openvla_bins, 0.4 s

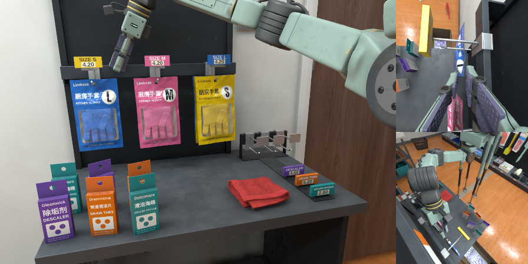R -230 -195 783, -43 85 30, -24 -43 87, 14. Base. Camera 1056, -2 -97 -26

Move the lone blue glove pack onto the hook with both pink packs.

119 147 135 132 127 130 30 128 128 128
